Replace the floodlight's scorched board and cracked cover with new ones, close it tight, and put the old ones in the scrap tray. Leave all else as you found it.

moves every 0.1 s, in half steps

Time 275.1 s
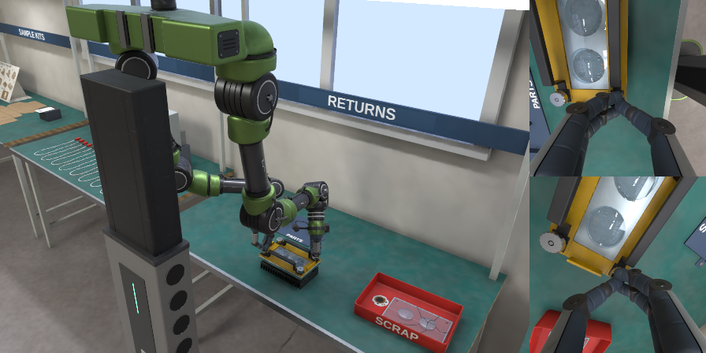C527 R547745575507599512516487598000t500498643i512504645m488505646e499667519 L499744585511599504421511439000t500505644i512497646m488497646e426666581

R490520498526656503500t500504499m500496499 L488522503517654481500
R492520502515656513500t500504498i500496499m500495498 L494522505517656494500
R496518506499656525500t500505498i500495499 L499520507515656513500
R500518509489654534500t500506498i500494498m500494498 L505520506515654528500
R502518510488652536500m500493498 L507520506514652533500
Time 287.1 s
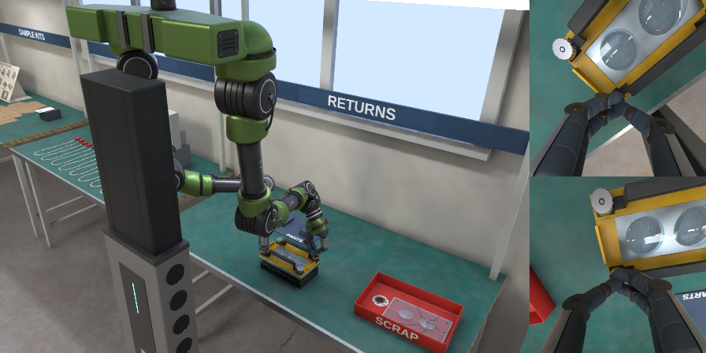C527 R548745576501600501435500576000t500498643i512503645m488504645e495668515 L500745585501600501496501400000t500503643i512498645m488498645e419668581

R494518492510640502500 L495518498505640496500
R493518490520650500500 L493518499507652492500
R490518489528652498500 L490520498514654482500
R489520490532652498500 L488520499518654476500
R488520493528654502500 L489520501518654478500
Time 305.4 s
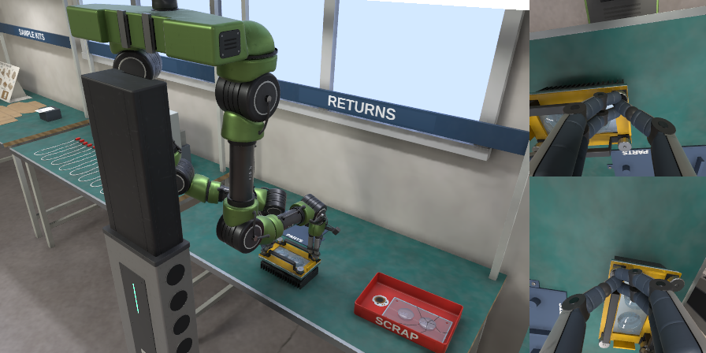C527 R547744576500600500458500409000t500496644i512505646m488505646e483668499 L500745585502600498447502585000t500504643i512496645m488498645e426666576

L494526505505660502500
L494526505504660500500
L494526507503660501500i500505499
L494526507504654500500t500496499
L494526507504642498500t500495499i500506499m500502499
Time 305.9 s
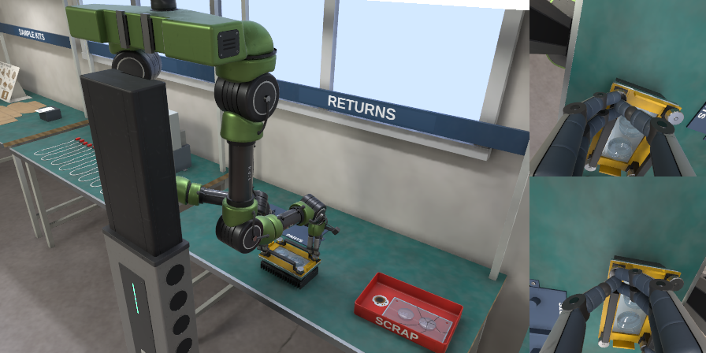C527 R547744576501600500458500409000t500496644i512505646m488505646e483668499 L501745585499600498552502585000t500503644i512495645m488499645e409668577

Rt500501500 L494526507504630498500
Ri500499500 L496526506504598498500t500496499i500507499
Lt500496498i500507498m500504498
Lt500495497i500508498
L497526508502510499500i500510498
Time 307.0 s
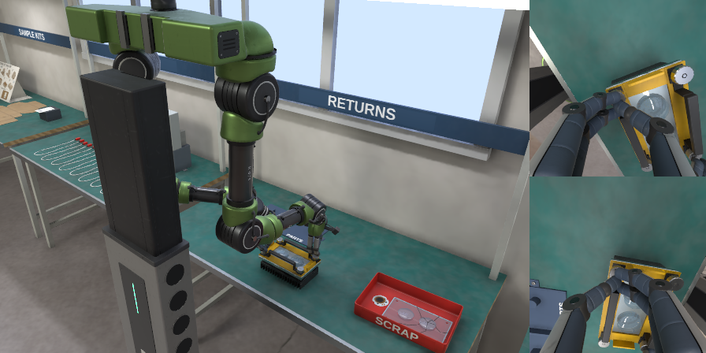C527 R547744576501600500458500409000t500497645i512505646m488505646e483668499 L500745585500600500592500539000t500503643i512496645m488499645e401668578

L497494508
L498488505t500493497
L497486504
Li500507497
L497494499
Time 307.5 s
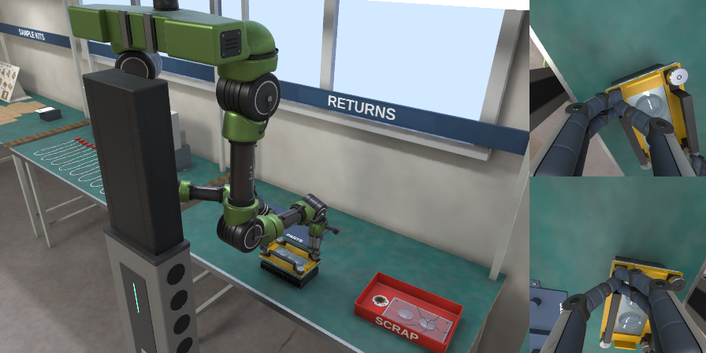C527 R548744577500600500458500409000t500497645i512505646m488505646e483668499 L500744586500600500592500538000t500503644i512497646m488498645e400668578

Lt500493497
hold
hold
Lt500497498i500504498m500503499
Lt500501500i500501500m500499500
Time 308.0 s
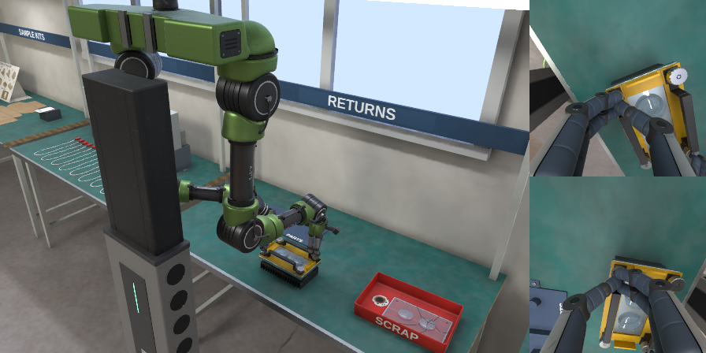C527 R548744577500600500458500409000t500497645i512505646m488505646e483668499 L500744586500600500593500538000t500504644i512497646m488498646e400668578

Lt500501500
Li500501500
R497482499t500493503i500507503m500506503 L499482498t500508503i500493502m500492503
R499458498t500465508i500533507m500532507 L498452501t500535508i500465507m500465508
R506426490500504500500t500445506i500560503m500560503 L493420519500494500500t500559505i500440504m500440505
R519404474500508500500t500441498i500551500m500550500 L486398544500486500500t500561498i500441498m500441499
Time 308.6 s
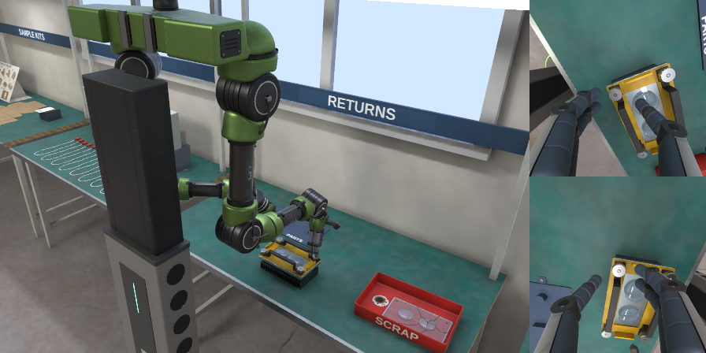C527 R548736576500600500458500409070t500457653i512544653m488544653e483668498 L500735587500600500592500539073t500546652i512456654m488456654e399668577

R538400449500520500500t500457493i500541493m500541493 L473400579500474500500t500541493i500458493m500457493
R558412426500530500500i500521494m500521494 L463416608500464500500m500479493
R574428412500538500500 L457436629500458500500
R579440405500540500500 L456446638500456500500m500498498
R575450410498538501500 L459454630501458502500
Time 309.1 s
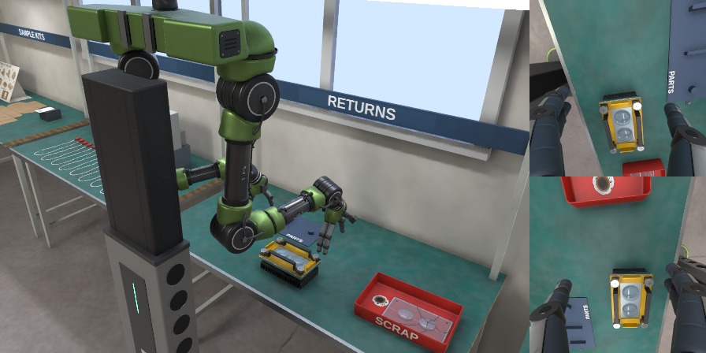C527 R561720561500600501439501421126t500425646i512573647m488573647e479667498 L493720611500600499579500562126t500575645i512426647m488427647e396668575

R565458421498532501500 L464460612503464501500
R544472444497522499500 L473472579503474501500
R525484468
R509494487499506498500
L496498502
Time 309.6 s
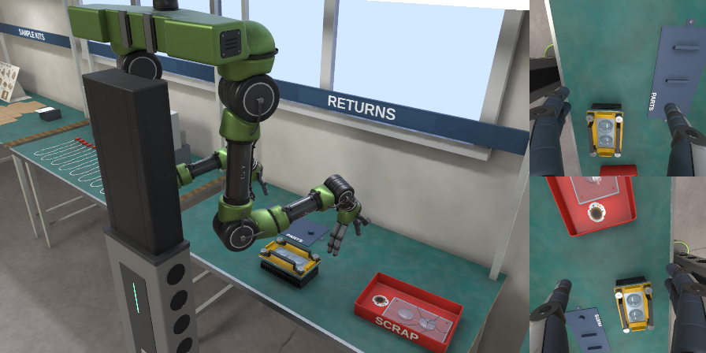C527 R569715552500600500429500430126t500425646i512573646m488573647e479668501 L489715624500600500569500572126t500575645i512426647m488427646e399668574

hold
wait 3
R497498499
hold
L496498497
hold
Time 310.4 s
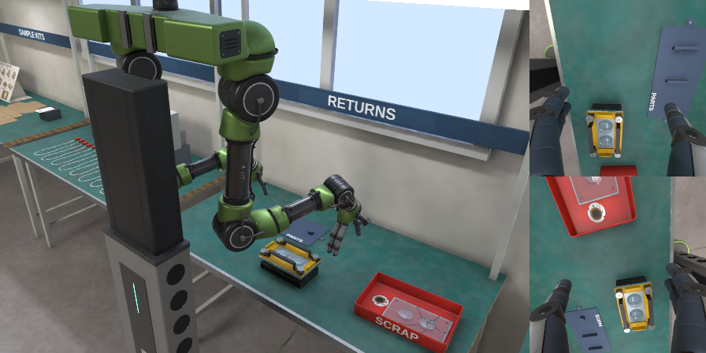C527 R569715552500600500429500430126t500425646i512573646m488573647e479668501 L489715624500600500569500572126t500575645i512426647m488427646e399668574

hold
hold
hold
hold
hold
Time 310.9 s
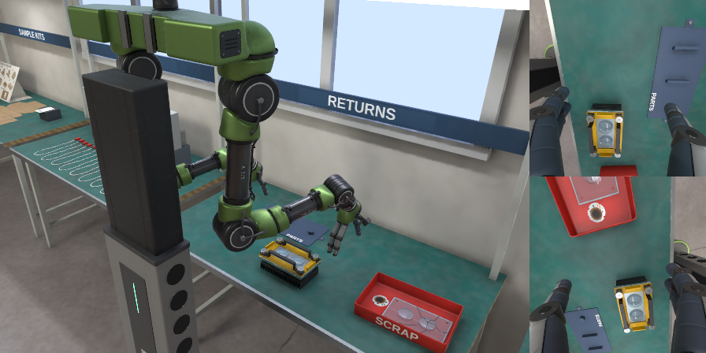C527 R569715552500600500429500430126t500425646i512573646m488573647e479668501 L489715623500600500569500572126t500575645i512426647m488427646e398668574

hold
hold
hold
hold
hold
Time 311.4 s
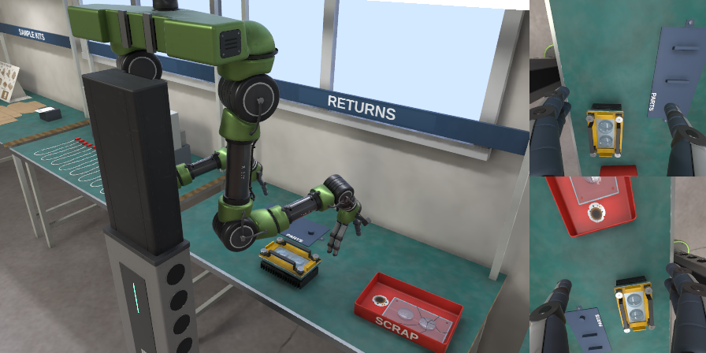C527 R569715552500600500429500430126t500425646i512573646m488573647e479668501 L489715623500600500569500572126t500575645i512426647m488427646e398668574

done
